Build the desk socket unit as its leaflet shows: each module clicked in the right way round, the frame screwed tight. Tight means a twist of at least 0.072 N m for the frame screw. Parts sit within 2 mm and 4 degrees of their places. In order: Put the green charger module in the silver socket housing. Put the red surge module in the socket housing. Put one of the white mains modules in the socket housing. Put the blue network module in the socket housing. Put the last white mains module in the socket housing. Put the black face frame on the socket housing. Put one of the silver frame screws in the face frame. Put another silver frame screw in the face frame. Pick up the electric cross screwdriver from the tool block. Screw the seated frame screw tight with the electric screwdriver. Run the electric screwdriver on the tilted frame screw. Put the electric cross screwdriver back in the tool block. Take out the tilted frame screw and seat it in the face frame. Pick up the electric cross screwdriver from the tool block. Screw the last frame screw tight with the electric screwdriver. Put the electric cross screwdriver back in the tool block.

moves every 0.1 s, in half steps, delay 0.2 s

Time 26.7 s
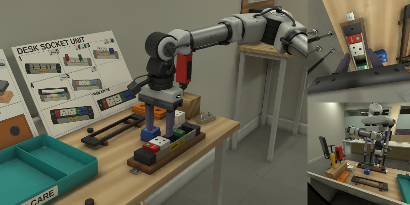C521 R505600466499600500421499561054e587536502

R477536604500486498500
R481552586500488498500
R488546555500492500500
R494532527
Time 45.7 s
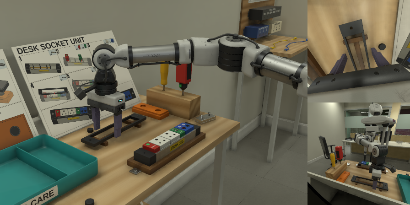C521 R466618491500600500420500560074e556554489

R502500500500500500469
hold
R500500500
hold
hold
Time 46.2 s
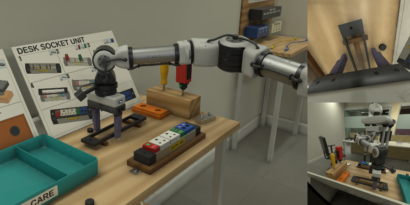C521 R466618491500600500420500560074e557554489

hold
hold
hold
R507486497
R516470488
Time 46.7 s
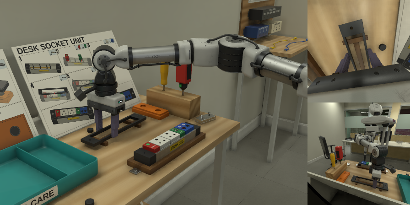C521 R466618491500600500420500560052e556554489

R540452473500502500500
R565446455
R589450442
R601458430498504498500
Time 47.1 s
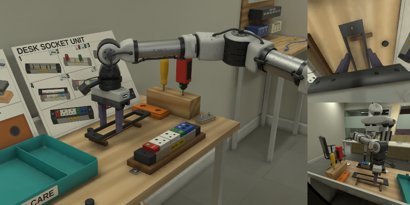C521 R474610486499600501420499560052e564548494

R610474425
R610486425498504498500
R599500433
R579510445498502498500
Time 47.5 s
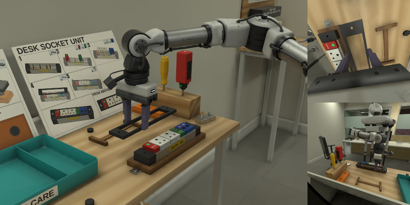C521 R495604472499600500422499562052e580540501

R550516465
R525514483
R507508495
hold
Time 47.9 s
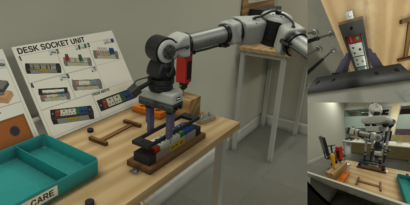C521 R506606464500600500422500563052e587539503

hold
R500500500
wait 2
R500504500500502502500
R500508500
R500514500500500502500
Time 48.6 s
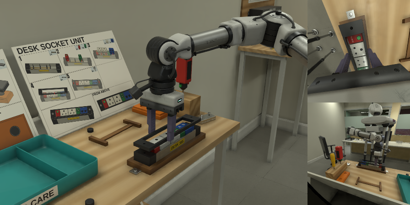C521 R506606464500600500422500563052e587539503

R500520500
R500520500
R500516500
R500508500
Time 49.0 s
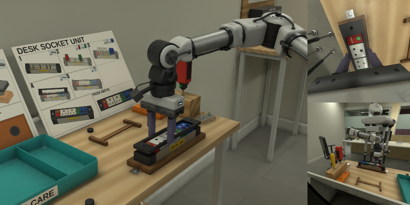C521 R506609464499600499422500563052e587541503

R500504500
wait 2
R500504500498500502514
R500500500
R502486502
R508470503498502502500
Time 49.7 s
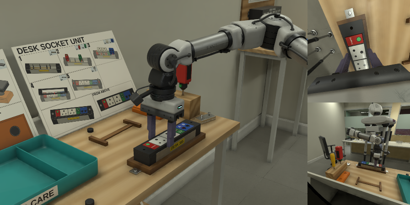C521 R506611464499600500422500563052e587541503

R529458512
R551456524500504500500
R581470542500508498500
R602486551500510498500
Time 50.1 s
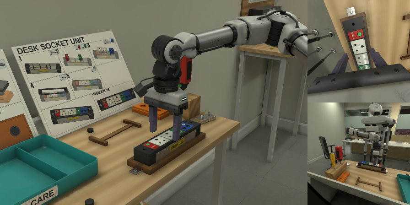C521 R512603466498600499423499564066e594537504

R615498557500510500500
R617500557500510500460
R606500566500510498460
R590502578500510498460
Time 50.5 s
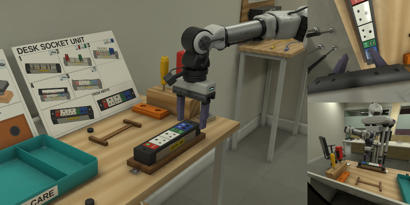C521 R534601477498600500428499570066e620536506

R563502596500510498500
R538502613500510498500
R520500626500510498468
R512502629500508498500
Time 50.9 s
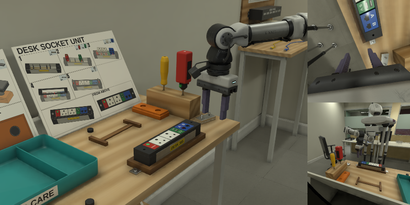C521 R548601495499600500433500574039e638538504

R510506625502508498500
R508514612502508498500
R506530586502508500500
R502542555
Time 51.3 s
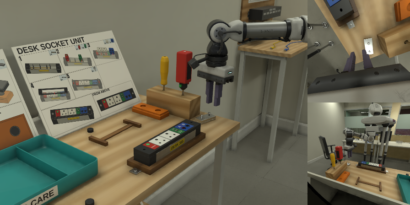C521 R551603521500600499438500578022e639542505

R500540528
R499528510
R500516500
hold
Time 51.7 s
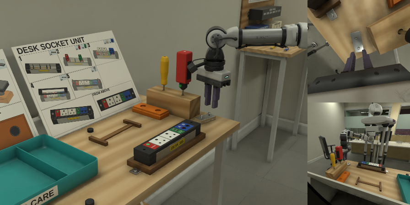C521 R551610528500600500439500579022e638546506

hold
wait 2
R498514498
R495528495
R495532495
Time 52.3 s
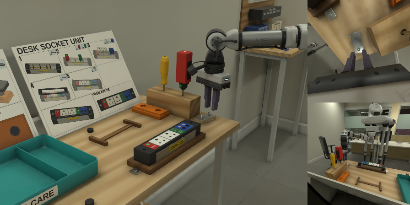C521 R551611528500600500439500579022e638547506

R498526498
R500516500
hold
hold
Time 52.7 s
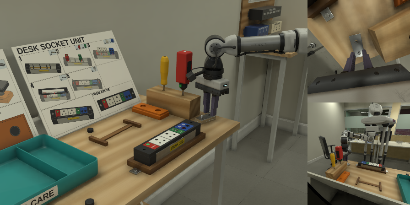C521 R550617527500600500439500579022e638549507

R500500500500500500497
hold
hold
R500500500500500500497
hold
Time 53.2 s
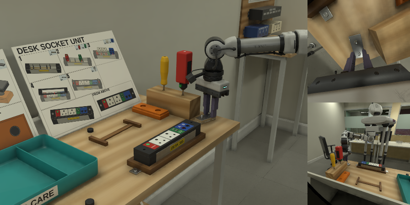C521 R550617527500600500439500579019e638549507

R500500500500500500497
hold
R500500500500500500497
hold
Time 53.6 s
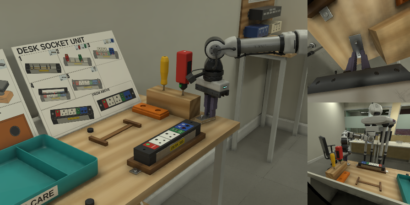C521 R550617527500600500439500579013e638549507

R500500500500500500497
hold
hold
hold
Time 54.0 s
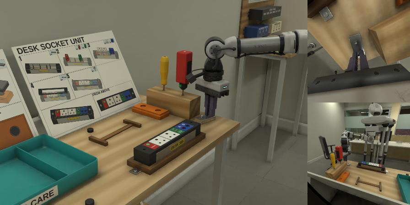C521 R550617527500600500439500579008e638549507

hold
R500484500
R498464498500498500500
R490440482500486500500
R479428463500470498500
R463432434500444498500
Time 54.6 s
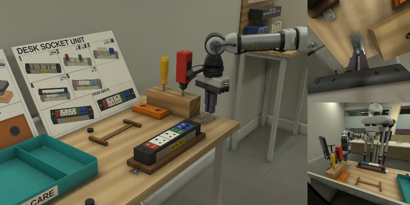C521 R550611526500600500437500577008e637546506

R450448410500424500500
R441468394500410500500
R439482392500408500500
R445498403498418498500
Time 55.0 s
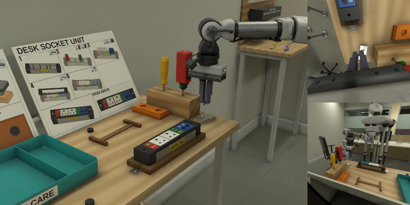C521 R540599510500600501408499538008e630542507

R459510423498436498500
R474516454500460500500
R487514478500482502500
hold
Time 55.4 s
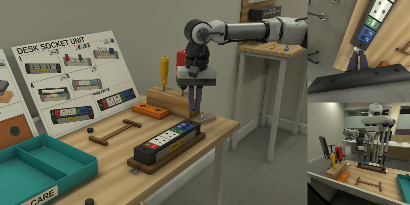C521 R531600494500600500400500492008e620543508

hold
R500500500500500500500
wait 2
R500508502
R500514502
R500522502
